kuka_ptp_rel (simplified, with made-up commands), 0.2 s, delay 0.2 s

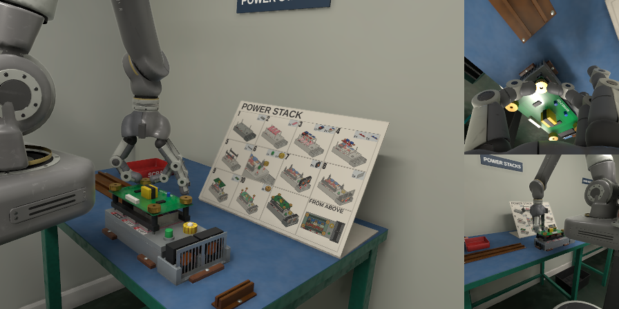R joints 13 13 21 139 -18 34 63, 403 45 102, 0 0 -100, 58 -82 0, 17, tips 0 -21 157, 30 95 176, 0 19 160, -30 94 176. Torso joints 747. Base. Camera -232 -564 391, 84 49 -24, 52 -85 6

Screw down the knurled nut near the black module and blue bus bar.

GRIP(27.8)
SET_thumb({thumb_x 0.0, thumb_y -2.7, thumb_z 0.1})
SET_index({index_x 0.0, index_y 8.2, index_z -4.1})
SET_middle({middle_x 0.0, middle_y 3.7, middle_z 0.1})
SET_ring({ring_x 0.0, ring_y 8.2, ring_z -4.3})
